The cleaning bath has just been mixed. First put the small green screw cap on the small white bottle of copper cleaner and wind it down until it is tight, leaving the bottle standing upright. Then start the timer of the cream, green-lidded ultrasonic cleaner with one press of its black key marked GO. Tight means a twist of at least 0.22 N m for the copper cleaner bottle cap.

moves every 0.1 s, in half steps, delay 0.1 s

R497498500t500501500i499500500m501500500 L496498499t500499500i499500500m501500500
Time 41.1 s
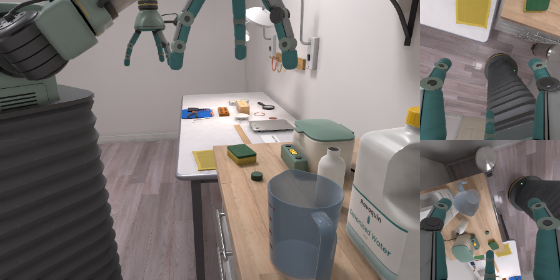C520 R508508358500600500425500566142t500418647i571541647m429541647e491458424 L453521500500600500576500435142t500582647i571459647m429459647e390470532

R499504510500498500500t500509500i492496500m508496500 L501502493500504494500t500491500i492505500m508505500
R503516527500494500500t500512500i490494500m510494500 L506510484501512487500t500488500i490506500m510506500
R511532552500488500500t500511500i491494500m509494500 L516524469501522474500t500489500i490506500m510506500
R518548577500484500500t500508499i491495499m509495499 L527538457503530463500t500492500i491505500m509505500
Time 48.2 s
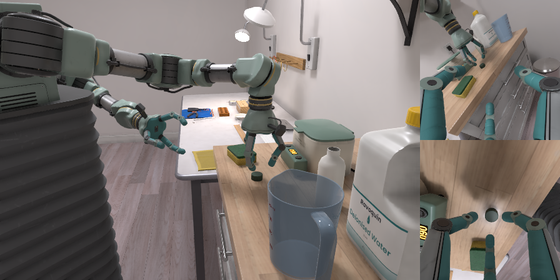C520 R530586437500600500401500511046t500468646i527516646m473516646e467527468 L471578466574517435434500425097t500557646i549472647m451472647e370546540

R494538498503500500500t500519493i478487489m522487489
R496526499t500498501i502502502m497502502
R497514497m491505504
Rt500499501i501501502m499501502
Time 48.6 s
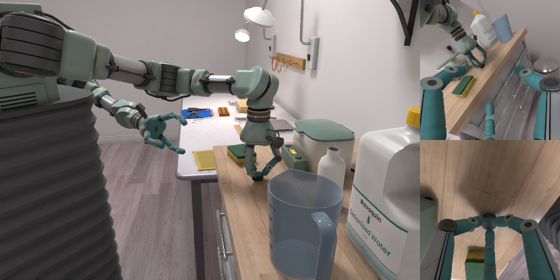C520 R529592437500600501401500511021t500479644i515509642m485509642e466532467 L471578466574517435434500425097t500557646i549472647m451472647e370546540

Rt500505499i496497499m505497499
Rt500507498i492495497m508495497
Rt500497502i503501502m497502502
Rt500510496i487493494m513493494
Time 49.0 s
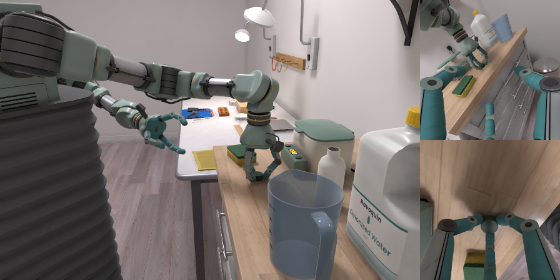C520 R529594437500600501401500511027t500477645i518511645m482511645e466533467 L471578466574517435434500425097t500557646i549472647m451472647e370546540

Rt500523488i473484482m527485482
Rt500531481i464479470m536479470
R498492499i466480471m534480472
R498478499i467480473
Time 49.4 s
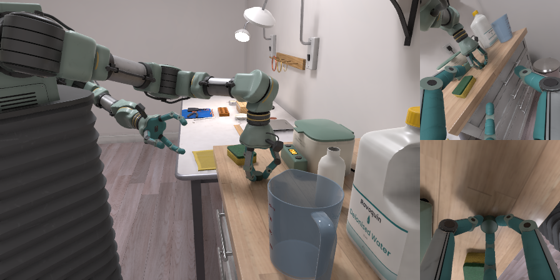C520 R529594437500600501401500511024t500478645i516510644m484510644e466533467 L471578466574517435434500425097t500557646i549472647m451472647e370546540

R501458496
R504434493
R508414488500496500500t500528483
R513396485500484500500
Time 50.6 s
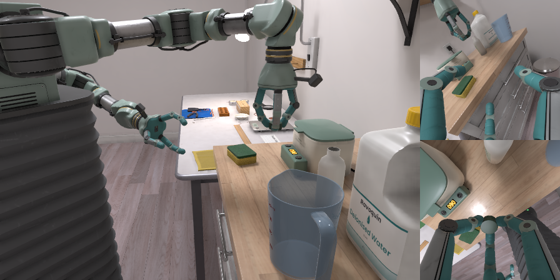C520 R539553427499600501409500458023t500479645i516510644m484510644e479495462 L471578466574517435434500425097t500557646i549472647m451472647e370546540

R579464418500428500500i468479473m533480473
R579480418498430499500
R574490421500430497500
R565494432500430497500
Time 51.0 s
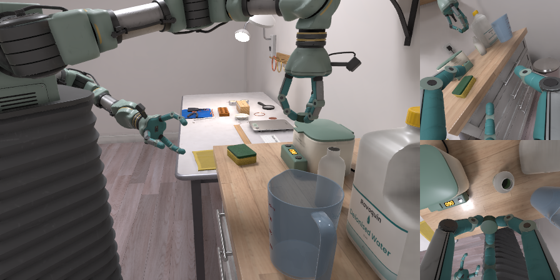C520 R553546413498600500434499425023t500479645i516510644m484510644e491485446 L471578466574517435434500425097t500557646i549472647m451472647e370546540

R551498444501432498500
R537496461500442500500
R524498473500456500500
R512496486498474499500
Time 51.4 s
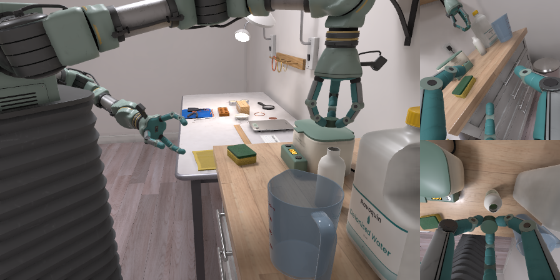C520 R563546403499600500468500405023t500479645i516510644m484510644e499483431 L471578466574517435434500425097t500557646i549472647m451472647e370546540

R502496494500488497500
hold
hold
hold
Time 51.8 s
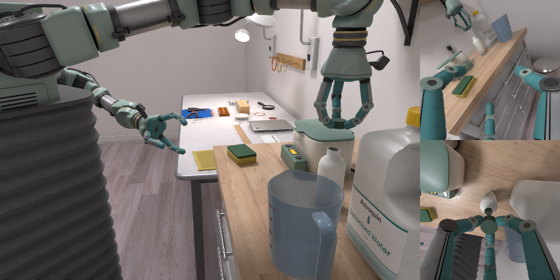C520 R565546401499600500480500402023t500479645i516510644m484510644e500483428 L471578466574517435434500425097t500557646i549472647m451472647e370546540

Ri468478473
hold
hold
hold
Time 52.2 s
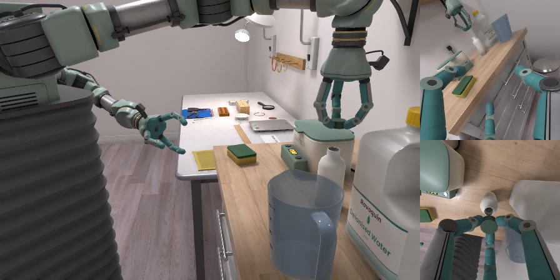C520 R565546401499600500480500402023t500479645i516510644m484510644e500483428 L471578466574517435434500425097t500557646i549472647m451472647e370546540

R496496499
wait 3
R492510501501500490500
R489524501503500479500
R485538502504500469500
R483544501500500466500
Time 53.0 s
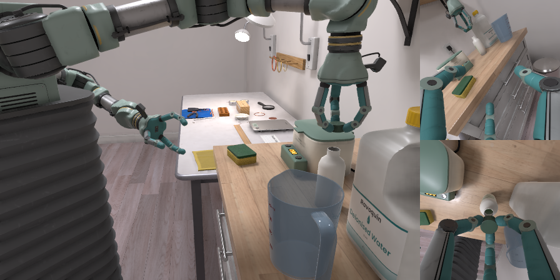C520 R565549401506600501480502402023t500479645i516509644m484510644e499483431 L471578466574517435434500425097t500557646i549472647m451472647e370546540

R484542500499500467500
R486538498500500473500
R490528496
R494518498
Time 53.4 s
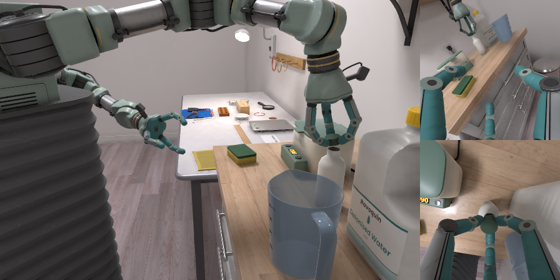C520 R563556401524597501480506402023t500479645i516509644m484510644e494485441 L471578466574517435434500425097t500557646i549472647m451472647e370546540

R497510500
R500504500
R500500500
R503496500t500529483i468478473m532479473
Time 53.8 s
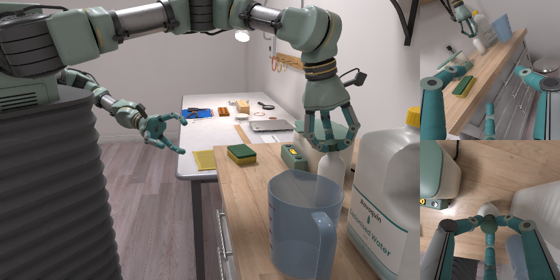C520 R563559401525597501480507402023t500479645i516509644m484510644e494487442 L471578466574517435434500425097t500557646i549472647m451472647e370546540

R504496501499500507500
R507496501500500516500
R506498500499500526500
R506498500499500528500
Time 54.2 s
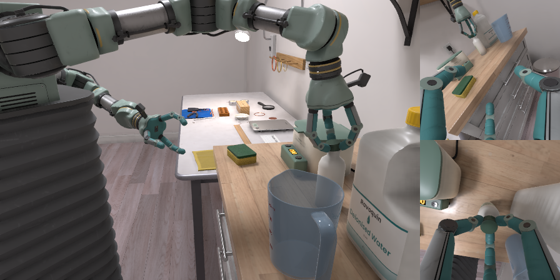C520 R565559402520598501480505402023t500479645i516509644m484509644e495487441 L471578466574517435434500425097t500557646i549472647m451472647e370546540

R504500498499500531500
R503502500499500528500
R498504499499500520500
R496504499499500510500
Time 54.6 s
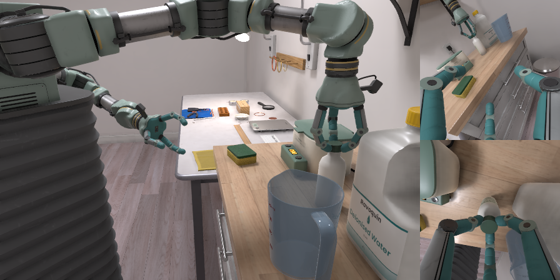C520 R565560401502600500480501402023t500479645i516509644m484509644e500490432 L471578466574517435434500425097t500557646i549472647m451472647e370546540

R493502499
hold
hold
hold
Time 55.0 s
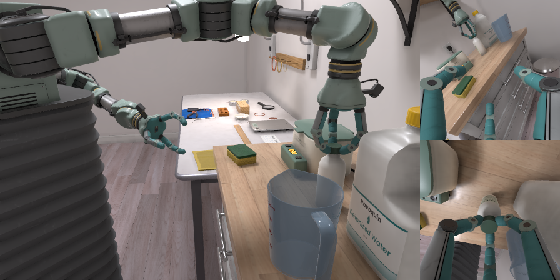C520 R565561401500600500479500402023t500479645i516509644m484509644e501491430 L471578466574517435434500425097t500557646i549472647m451472647e370546540

R497498500500506500500
R496502502500536500500
R494508500500572500500
R494512500500600500500
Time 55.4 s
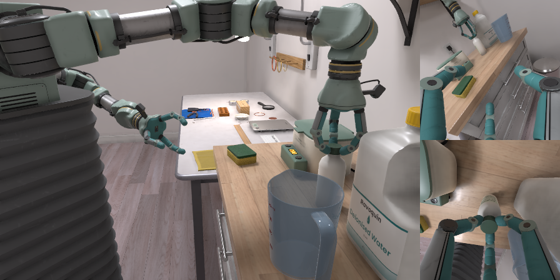C520 R565561401500600500470500405023t500479645i516509644m484509644e501492430 L471578466574517435434500425097t500557646i549472647m451472647e370546540

R494514500500610500500
R494516500500612500500
R496514502500614500500
R496512502499614502500i468478473m531479474
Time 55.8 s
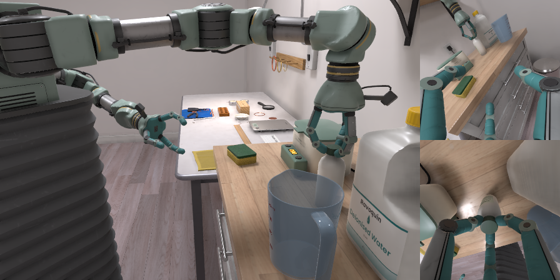C520 R565562402500600500420501440023t500478645i517509644m485510643e501497431 L470578466574517435434500425097t500557646i549472647m451472647e370546540

R496510502500614503500
R497510500500614503500
R497512500502614501500
R497512500502614501500
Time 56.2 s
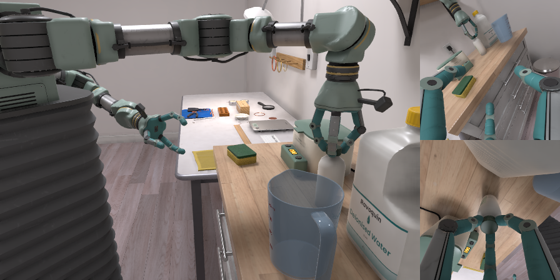C520 R565562402500600500400500502023t500479645i517509644m485510643e501502432 L471578466574517435434500425097t500557646i549472647m451472647e370546540

R496512502502612501500
R497512500500612503500m530478475
R499512502500612503500
R499512502500614503500
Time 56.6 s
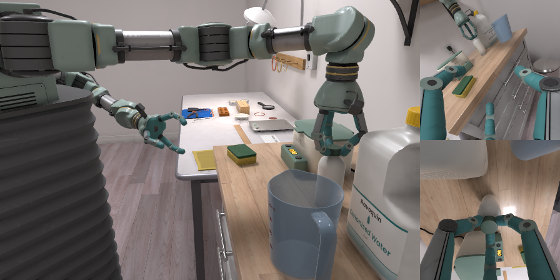C520 R565562402500600500421500562023t500478645i517509644m484509643e501507432 L471578466574517435434500425097t500557646i549472647m451472647e370546540

R497512500502614501500
R497512500502614501500
R498512499502614501500
R500512500502614501500
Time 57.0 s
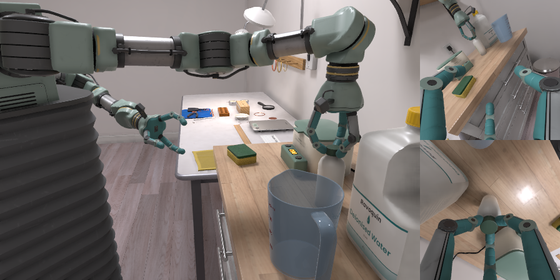C520 R565562402500600500475500597023t500478645i516509644m484509643e501512431 L471578466574517435434500425097t500557646i549472647m451472647e370546540

R500510500502612501500
R498512499502612501500
R498512499502612501500
R498512499502614501500
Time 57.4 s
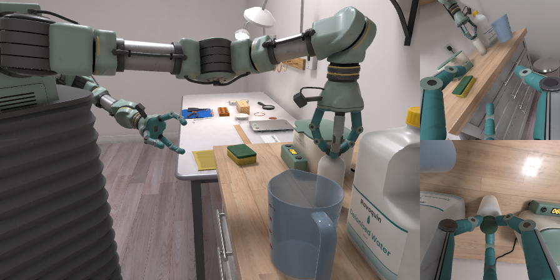C520 R565562402500600500539500592023t500478645i516509644m484509643e502516429 L471578466574517435434500425097t500557646i549472647m451472647e370546540

R498510499500614500500
R498510499500614500500
R498512499500612500500
R497512497502612501500
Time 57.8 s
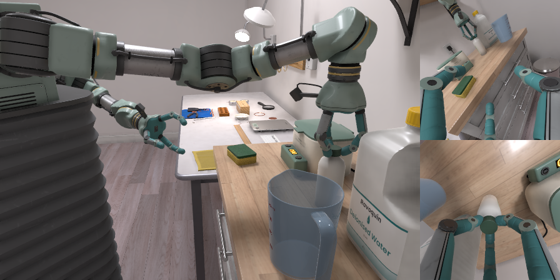C520 R566562402500600499587500549023t500478645i516509644m484509644e502520426 L471578466574517435434500425097t500557646i549472647m451472647e370546540

R497512497502614501500
R496510499501614498500
R496510499500614500500t500529482i468479474m530478475
R496510499500612500500
